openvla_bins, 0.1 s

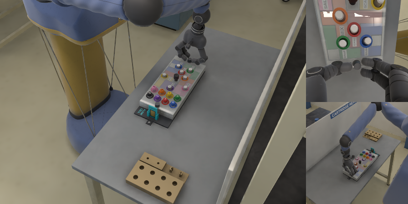R 178 -204 1564, -10 62 78, -81 -51 30, 20, tips 0 -22 157, 15 20 159, -15 20 159. Base. Camera 1916, 1 -68 -74

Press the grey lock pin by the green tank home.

125 123 125 128 128 128 38 128 129 128 128 127 128 128 127 128 128 128 128
